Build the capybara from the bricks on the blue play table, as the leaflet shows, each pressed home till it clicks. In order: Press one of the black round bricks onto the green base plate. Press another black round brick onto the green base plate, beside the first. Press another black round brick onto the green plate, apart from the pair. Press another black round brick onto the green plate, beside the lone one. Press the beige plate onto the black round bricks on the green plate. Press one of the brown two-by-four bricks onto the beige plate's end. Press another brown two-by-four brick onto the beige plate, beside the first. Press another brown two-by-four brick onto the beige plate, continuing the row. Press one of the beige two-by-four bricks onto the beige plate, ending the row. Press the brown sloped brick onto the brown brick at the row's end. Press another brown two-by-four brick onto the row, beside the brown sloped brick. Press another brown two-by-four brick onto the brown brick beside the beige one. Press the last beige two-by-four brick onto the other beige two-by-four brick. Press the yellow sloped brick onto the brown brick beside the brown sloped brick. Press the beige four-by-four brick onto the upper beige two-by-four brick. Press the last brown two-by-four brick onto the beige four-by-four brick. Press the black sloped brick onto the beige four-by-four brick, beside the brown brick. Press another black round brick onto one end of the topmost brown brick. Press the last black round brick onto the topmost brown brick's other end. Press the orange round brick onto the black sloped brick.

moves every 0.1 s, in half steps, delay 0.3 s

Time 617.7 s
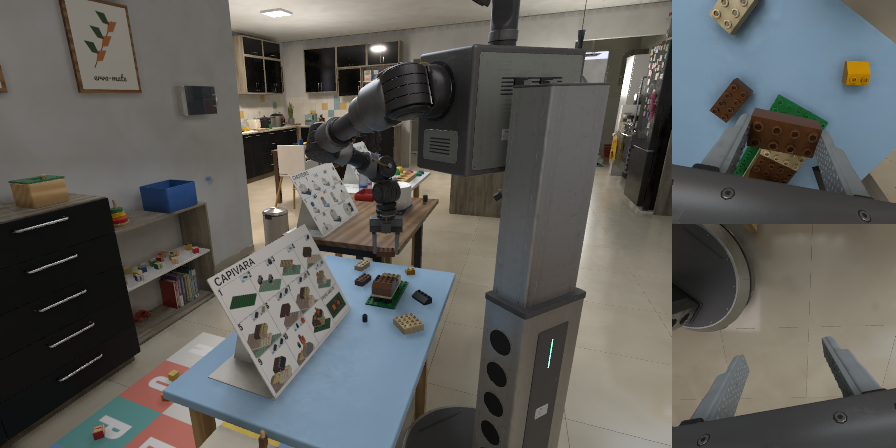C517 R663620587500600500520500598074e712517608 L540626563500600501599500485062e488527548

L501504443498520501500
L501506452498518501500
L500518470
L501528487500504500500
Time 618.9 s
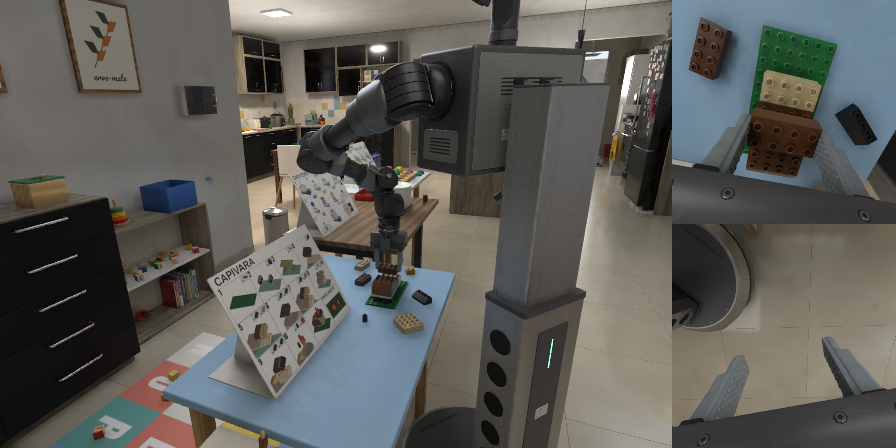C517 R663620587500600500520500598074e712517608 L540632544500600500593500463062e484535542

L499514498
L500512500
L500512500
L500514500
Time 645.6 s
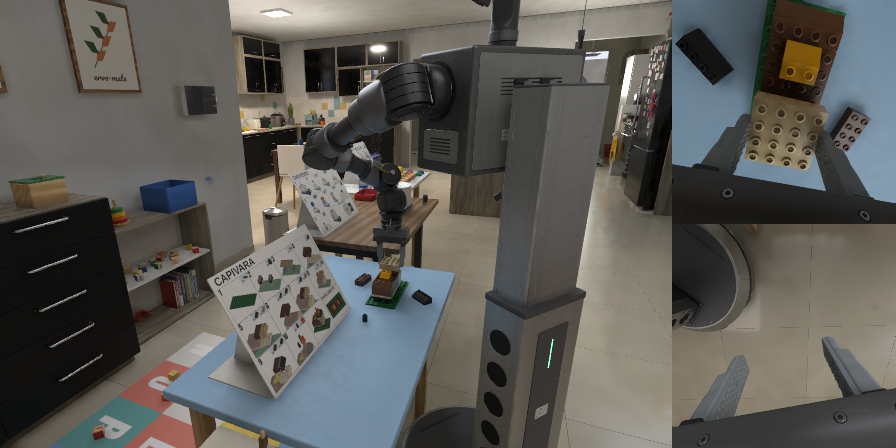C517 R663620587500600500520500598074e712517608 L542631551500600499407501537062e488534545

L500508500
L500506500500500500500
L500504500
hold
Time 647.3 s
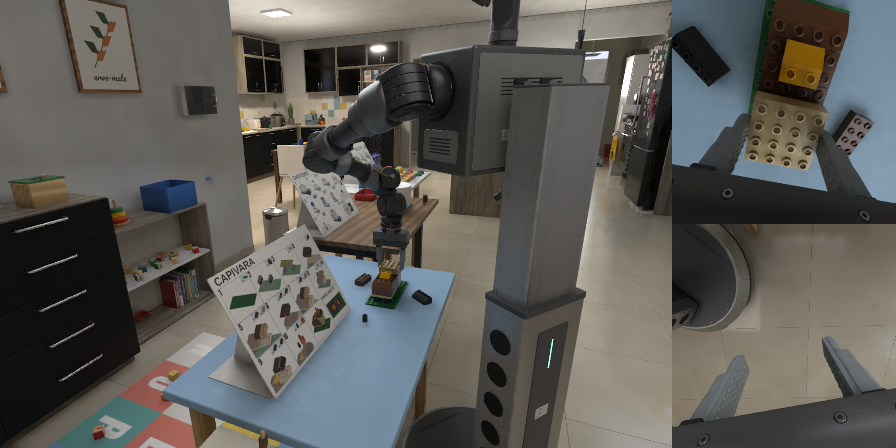C517 R663620587500600500520500598074e712517608 L542633551500600500407500537073e488534545

L499462498
L497466493
L495484489
L495498489
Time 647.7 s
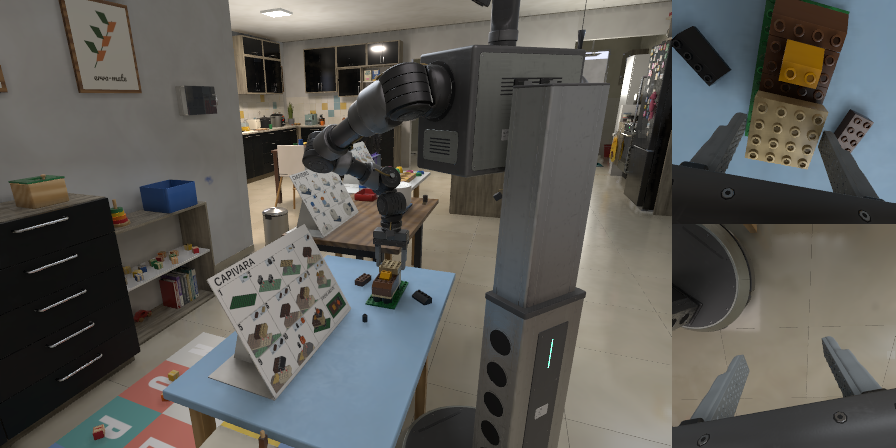C517 R663620587500600500520500598074e712517608 L542630551500600500407500537073e487532546

hold
hold
L502500499500500500465
hold
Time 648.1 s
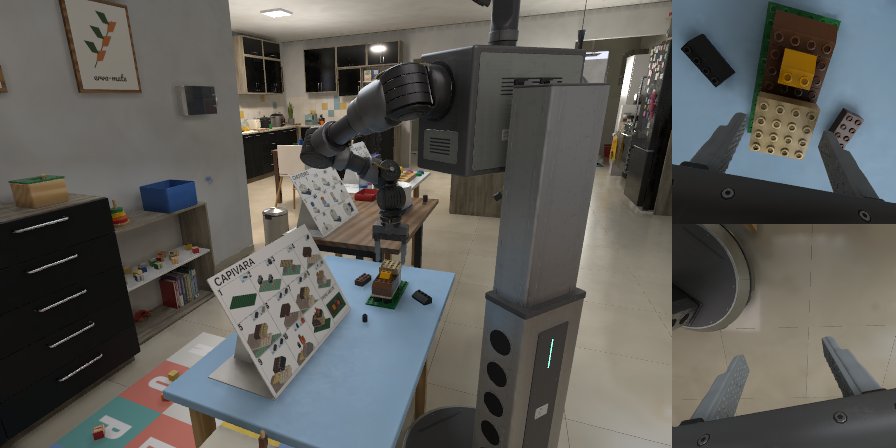C517 R663620587500600500520500598074e712517608 L541627549500600500407500537073e486531545

hold
hold
hold
hold
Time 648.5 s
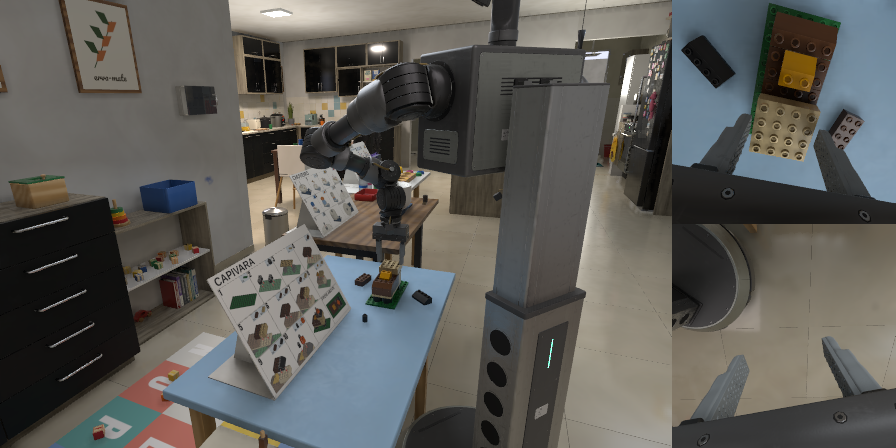C517 R663620587500600500520500598074e712517608 L542627549500600500407500537049e486531545

hold
L500504500
L500508500
L497508499
L497508499
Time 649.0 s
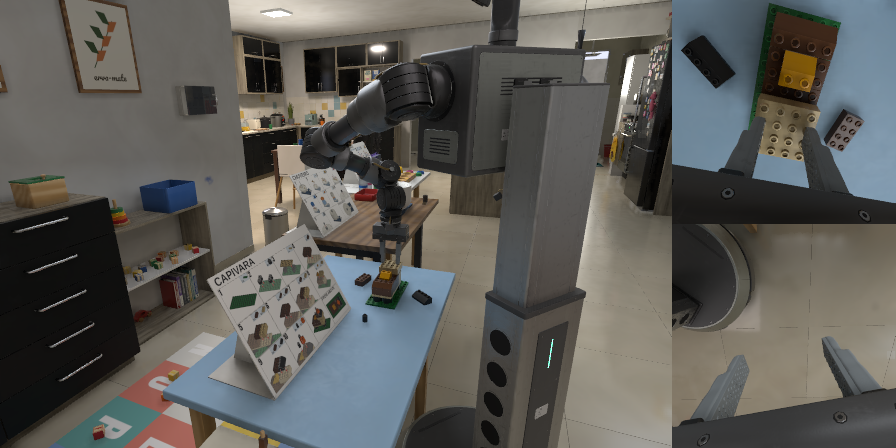C517 R663620587500600500520500598074e712517608 L542627549500600500407500537038e486531545

L500510500
L500512500
L500516500
L500520500
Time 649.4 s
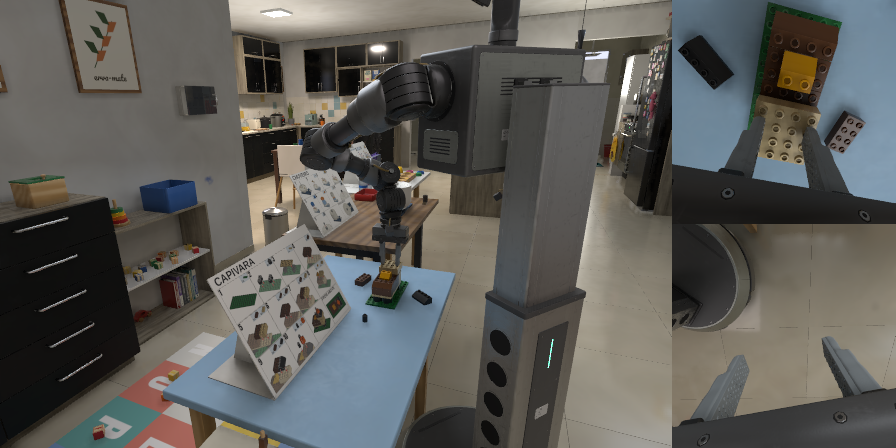C517 R663620587500600500520500598074e712517608 L541629549500600500407500537038e486532545

L500522500
L500524500
L500526500
L500526500
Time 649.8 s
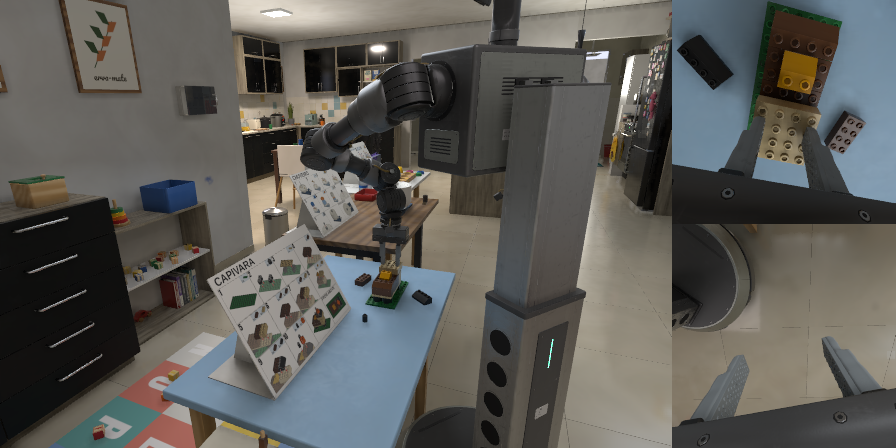C517 R663620587500600500520500598074e712517608 L541629549500600500407500537038e486533544

L500528500
L500532500
L500534500
hold
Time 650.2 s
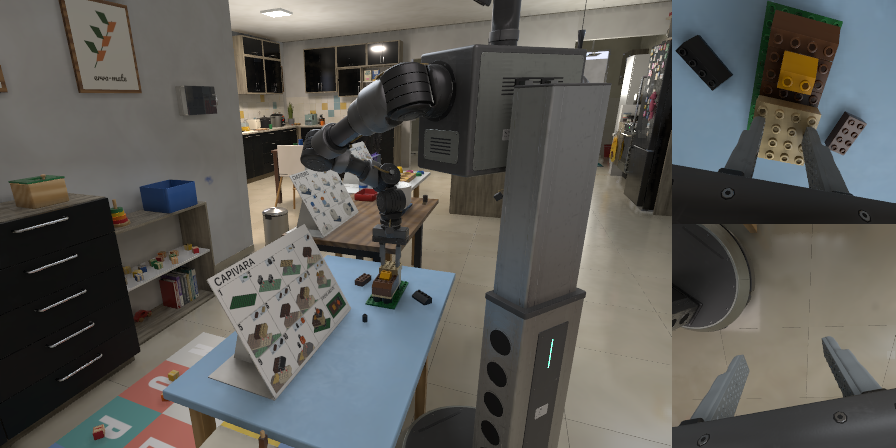C517 R663620586500600500520500598074e712517608 L541629549500600500407500537038e486533544

hold
L500532500
L500516500
L500498500
L500492500
L500492500
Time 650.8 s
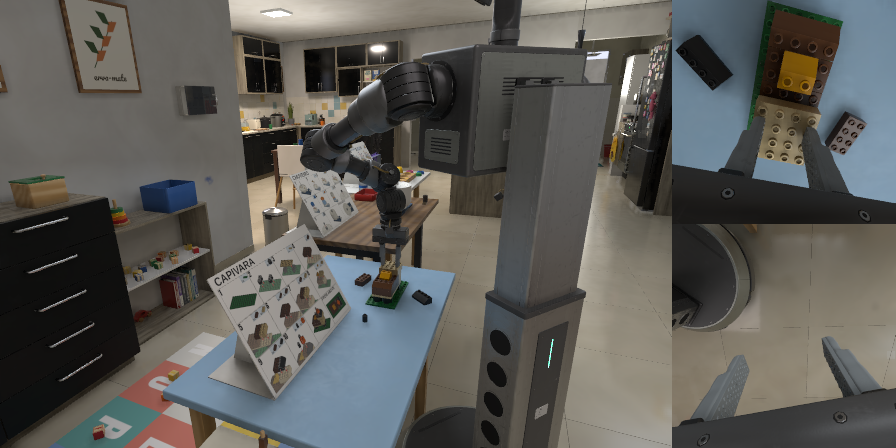C517 R663620586500600500520500598074e712517608 L541629549500600500407500537038e486533544

hold
hold
L500478500e500478511
L496460502
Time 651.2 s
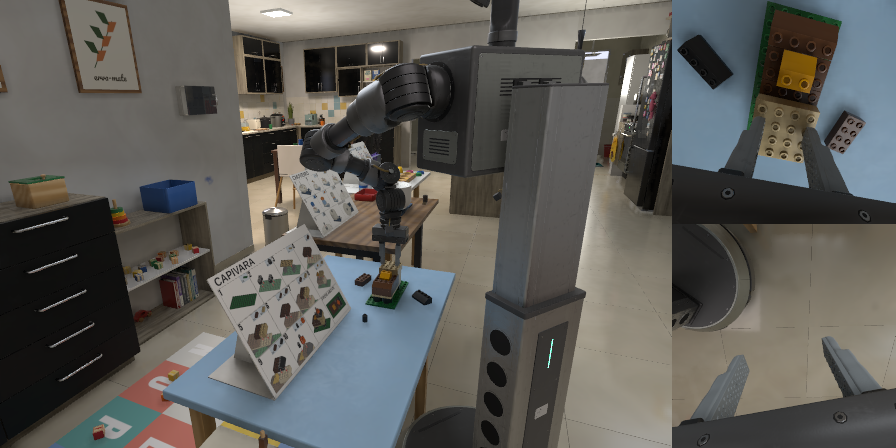C517 R663620587500600500520500598074e712517608 L541628549500600500407500537038e486533544

L483466512500504500500
L467486521500508500500
L445506535500512500500
L428522546500516500513
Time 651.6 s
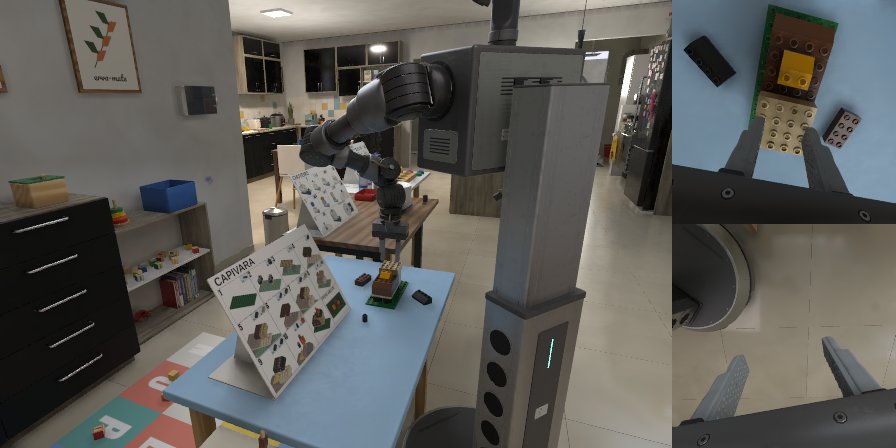C517 R663620587500600500520500598074e712517608 L541623549500600500407500537038e485527546

L429534548500518500500
L441540541500516500500
L456552534500514500500e499514492
L470558531500512500500
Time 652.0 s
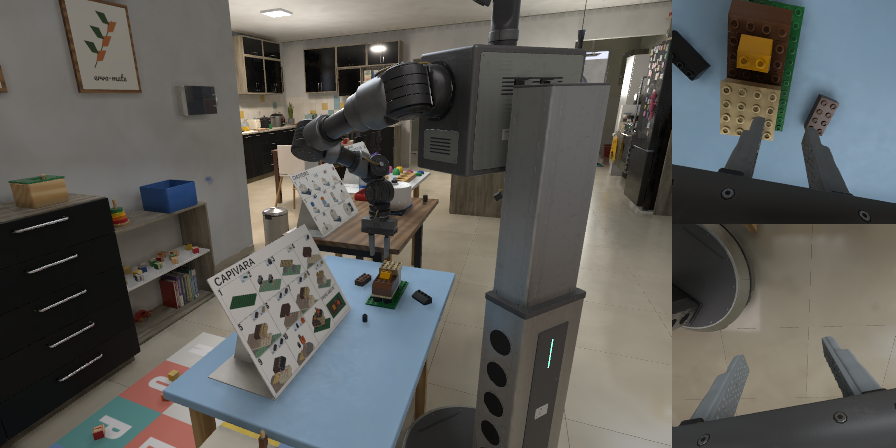C517 R663620587500600500520500598074e712517608 L531624556500600500411500545038e479525542

L482552523503508501500
L490538513503504501500
L497520503
L500506500
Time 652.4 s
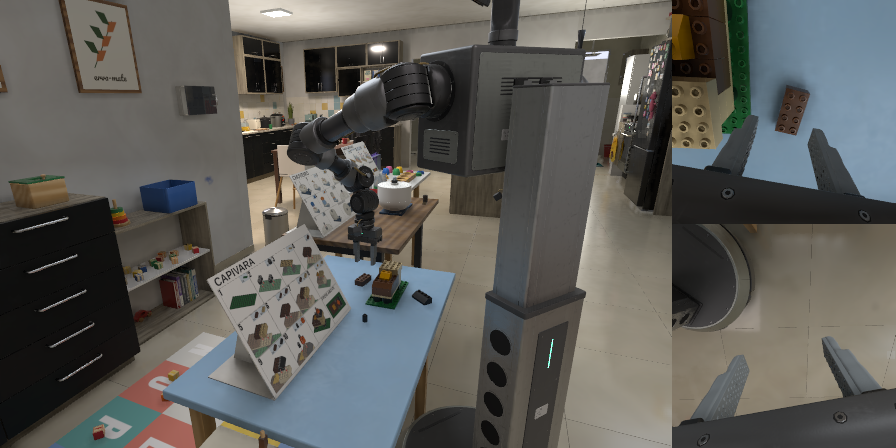C517 R663620587500600500520500598074e712517608 L520636565500600499416501555051e479530540

L501502497500500500500
L500500500
L500500500
L500502500
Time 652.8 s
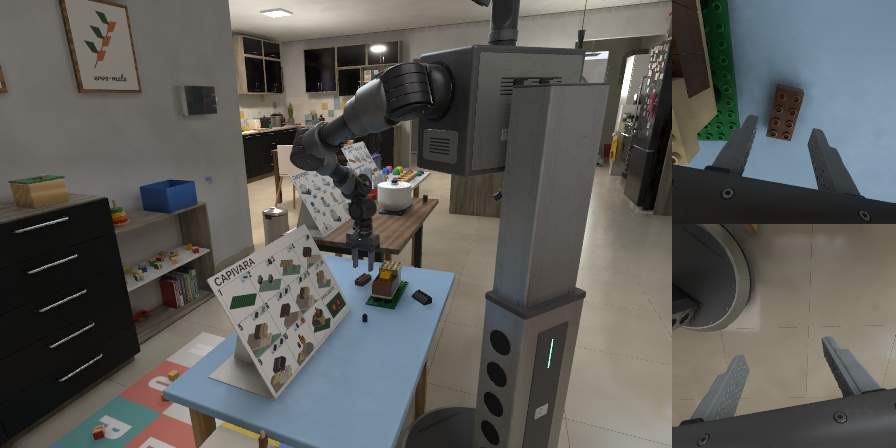C517 R663620587500600500520500598074e712517608 L520640566500600500417500556051e480531539

L499522498
L497540499
L497546499
L500540500
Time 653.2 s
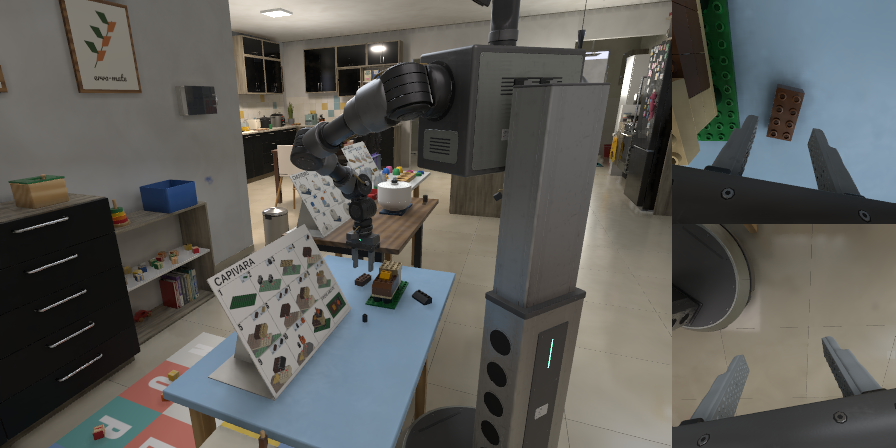C517 R663620587500600500520500598074e712517608 L520640566500600500417500556051e480532539

L502528499
L500518500500500500460
L498508501500500500460
L500502500500500500460
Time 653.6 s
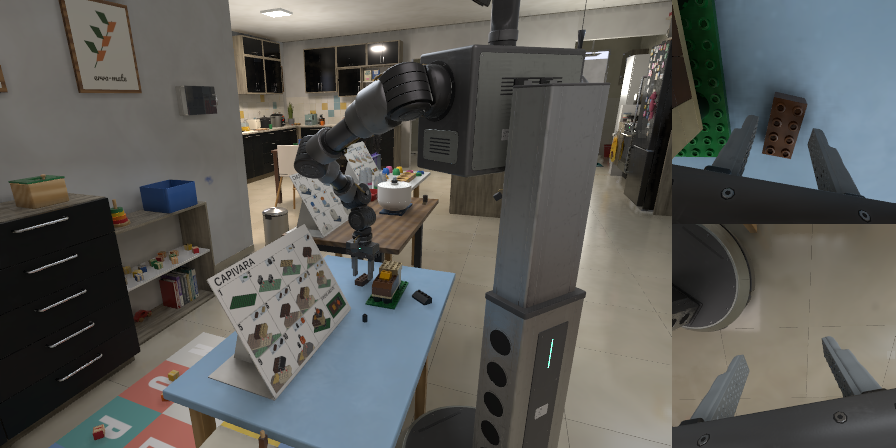C517 R663620587500600500520500598074e712517608 L519649565500600500417500556051e483537538

L501500497500500500461
hold
L500500500
L500496500
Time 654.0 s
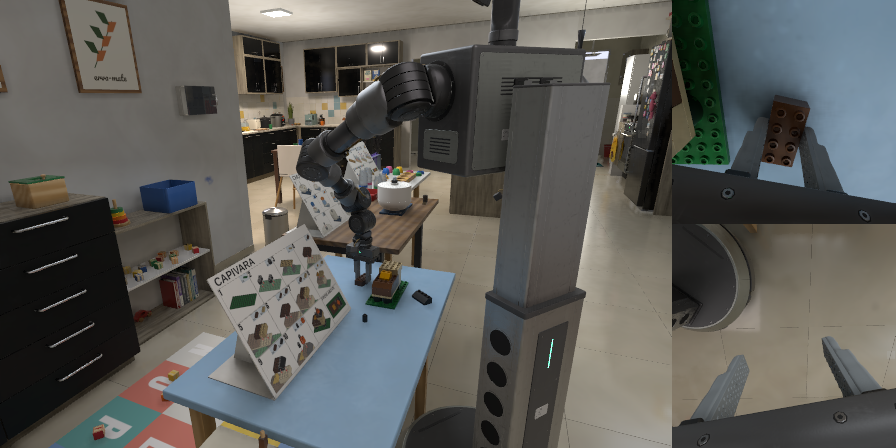C517 R663620587500600500520500598074e712517608 L519651566500600500417500556031e484539538

L500472500e490478507
L501444497500504500500e480458509
L509420490500524500500e474442511
L520410481500544500500e478436516
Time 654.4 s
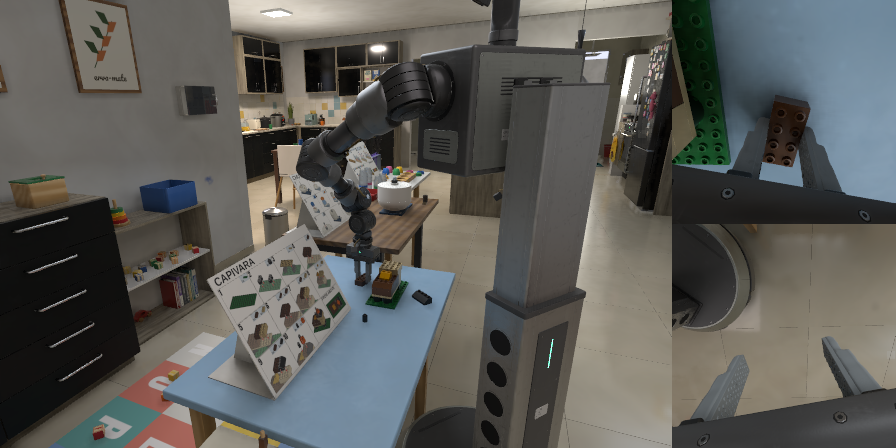C517 R663620587500600500520500598074e712517608 L520650565500600500417500556030e483537539

L526412474500560500500e485432522
L530420469498566501500e495440524
L534440468498568501500e506456524
L537462469498570501500e515472524
